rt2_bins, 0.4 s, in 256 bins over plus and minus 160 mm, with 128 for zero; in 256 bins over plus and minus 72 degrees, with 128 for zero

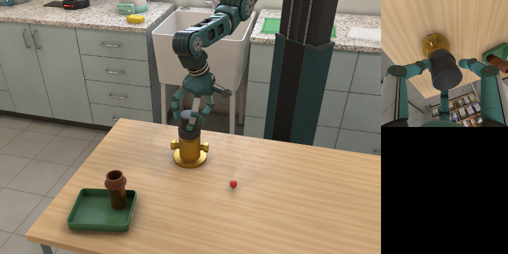R 605 181 1007, 28 -2 -96, 96 -7 28, 67, tips 0 -42 152, 37 21 153, -36 21 153. Base. Camera 1136 950 1603, -47 -68 -55, -82 58 -1

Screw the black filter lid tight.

0 129 127 128 128 128 213 140 128 128 128 128 128 128 128 128 128 128 128 128
